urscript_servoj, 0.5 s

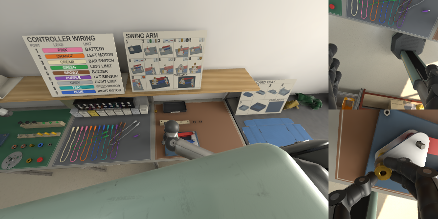R joints 2 18 -52 109 64 -104 68, 346 -104 886, 0 1 -100, 20 -98 0, 15, tips 0 -17 144, 23 9 145, 0 16 146, -23 81 144. L joints 9 139 5 117 -77 50 -148, 361 430 1403, 0 0 -100, 0 -100 0, 126, tips 0 76 145, 23 -74 147, 0 -74 147, -23 -74 147. Torso joints 924. Base. Head -13 56. Camera 122 -14 1638, 54 -13 -83, -22 -97 0
servoj([0.0283, 0.3090, -0.9033, 1.9104, 1.1239, -1.8085, 1.1825]) # right
rq_move(224) # right
set_thumb([0.000, -0.017, 0.144]) # right
set_index([0.023, 0.009, 0.145]) # right
set_middle([0.000, 0.016, 0.146]) # right
set_ring([-0.023, 0.081, 0.144]) # right
servoj([0.1597, 2.4249, 0.0957, 2.0462, -1.3448, 0.8679, -2.5899]) # left
rq_move(0) # left
set_thumb([0.000, 0.076, 0.145]) # left
set_index([0.023, -0.074, 0.147]) # left
set_middle([0.000, -0.074, 0.147]) # left
set_ring([-0.023, -0.074, 0.147]) # left
set_torso([0.924])
set_base([0.000, 0.000, 0.0000])
set_head([-0.2267, 0.9760])

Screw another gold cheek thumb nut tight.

servoj([-0.0637, 0.2607, -0.7395, 1.9420, 0.8396, -1.7823, 0.4630]) # right
rq_move(216) # right
set_thumb([0.000, -0.019, 0.144]) # right
set_index([0.023, 0.010, 0.145]) # right
set_middle([0.000, 0.019, 0.145]) # right
set_base([0.000, 0.000, 0.0002])
set_head([-0.2249, 0.9761])
